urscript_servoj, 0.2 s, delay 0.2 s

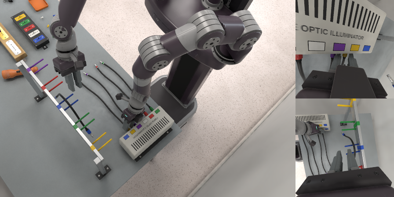R joints -2 38 15 87 44 31 53, 561 -89 355, 24 37 -90, 96 0 26, 19. L joints -23 71 29 82 38 -26 77, 453 87 64, 40 12 -91, 92 0 40, 25. Torso joints 906. Base. Camera 695 337 1185, -33 -24 -91, -74 67 9
servoj([-0.0420, 0.6558, 0.2686, 1.5253, 0.7683, 0.5409, 0.9235]) # right
rq_move(203) # right
servoj([-0.4028, 1.2380, 0.5021, 1.4306, 0.6614, -0.4555, 1.3398]) # left
rq_move(188) # left
set_torso([0.906])
set_base([0.000, 0.000, 0.0000])

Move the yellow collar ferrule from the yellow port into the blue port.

servoj([-0.0467, 0.5264, 0.3354, 1.6596, 0.8472, 0.4959, 0.8351]) # right
servoj([-0.3945, 1.2755, 0.4912, 1.3926, 0.6604, -0.4490, 1.3305]) # left
set_base([0.000, 0.000, -0.0001])
